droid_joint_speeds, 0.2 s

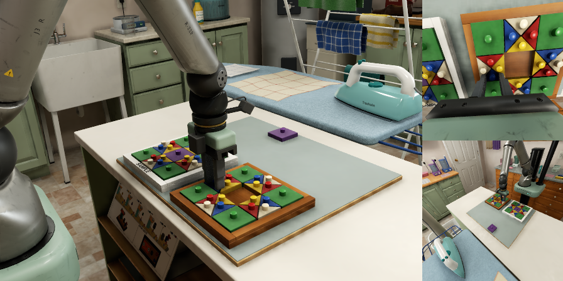R joints 35 28 36 125 -29 35 21, 445 -33 50, 0 1 -100, 0 -100 -1, 28. Torso joints 540. Base. Camera 35 -686 473, 49 78 -40, 83 -56 -7

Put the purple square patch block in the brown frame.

[0.04, -0.05, 0.05, -0.01, 0.06, 0.05, -0.05, 0.75, 0.000, 0.000, 0.000, 0.00]
